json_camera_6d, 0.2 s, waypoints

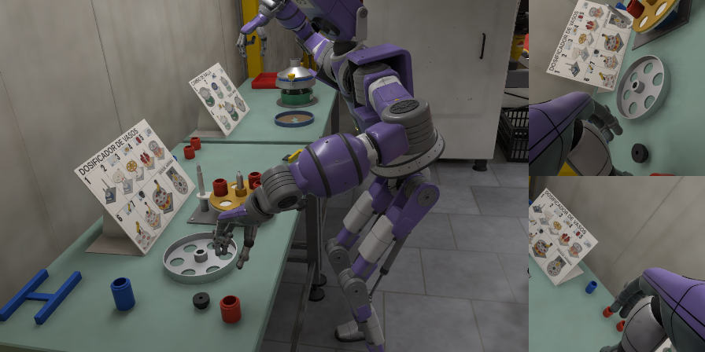R -39 -449 1612, 7 90 44, -99 12 -8, 46, tips 15 16 124, 23 77 126, 7 77 125, -10 41 66. L -74 178 977, -25 95 17, 66 30 -69, 51, tips 14 -14 125, 23 -79 125, 6 -80 126, -10 -40 66. Base. Camera 713, -8 -90 -43
{"right": {"position": [-0.039, -0.449, 1.612], "rotation": [0.119, 0.426, -0.897, -0.990, 0.118, -0.075], "gripper": 0.046, "thumb": [0.015, 0.016, 0.124], "index": [0.023, 0.077, 0.126], "middle": [0.007, 0.077, 0.125], "ring": [-0.010, 0.041, 0.066]}, "left": {"position": [-0.074, 0.178, 0.977], "rotation": [0.708, 0.064, 0.704, 0.660, 0.296, -0.690], "gripper": 0.051, "thumb": [0.014, -0.014, 0.125], "index": [0.023, -0.079, 0.125], "middle": [0.006, -0.080, 0.126], "ring": [-0.010, -0.040, 0.066]}, "base": [0.000, 0.000, 0.000]}

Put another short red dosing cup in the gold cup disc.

{"right": {"position": [-0.040, -0.449, 1.612], "rotation": [0.119, 0.426, -0.897, -0.990, 0.118, -0.075], "gripper": 0.046, "thumb": [0.015, 0.016, 0.124], "index": [0.023, 0.077, 0.126], "middle": [0.007, 0.077, 0.125], "ring": [-0.010, 0.041, 0.066]}, "left": {"position": [-0.077, 0.212, 0.957], "rotation": [0.634, 0.034, 0.773, 0.745, 0.241, -0.622], "gripper": 0.052, "thumb": [0.015, -0.013, 0.125], "index": [0.023, -0.080, 0.125], "middle": [0.006, -0.080, 0.125], "ring": [-0.010, -0.040, 0.065]}, "base": [0.000, 0.000, 0.000]}
